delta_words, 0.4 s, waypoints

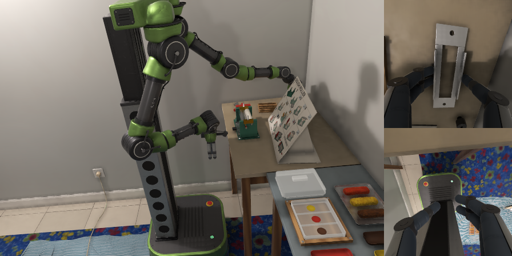R 1 844 1181, -1 100 -4, -1 -4 -100, 28, tips 0 -24 146, 12 22 147, -12 22 147. L 555 839 1626, 10 99 1, 99 -10 1, 50, tips 0 34 145, 12 -33 147, -12 -34 146. Base. Camera 1659, -6 50 86, 99 12 0

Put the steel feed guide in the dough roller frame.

R right 0 open 1t500500500i500500500m500500500 L down 1 tipaway 0 close 18t500477493i500519496m500518496 B500500500
